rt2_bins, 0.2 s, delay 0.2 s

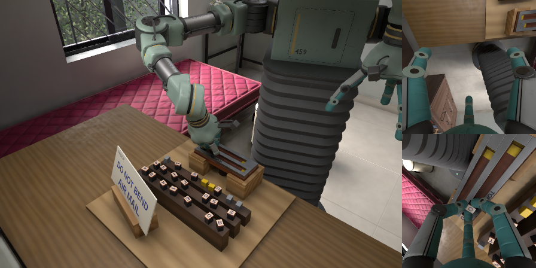R 399 -252 119, -43 17 -89, 81 -37 -46, 10, tips 0 -12 147, 13 5 148, -13 5 148. L 462 110 344, 0 0 -100, 0 -100 0, 142, tips 0 82 147, 71 -41 147, -71 -41 147. Base. Camera 1075 -83 659, -78 -24 -58, -30 95 0

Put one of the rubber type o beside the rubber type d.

0 126 128 126 117 104 128 255 128 128 128 128 128 128 128 128 128 128 128 128 128 128 128 0 128 128 128 128 128 128 128 128 128 128 128 128
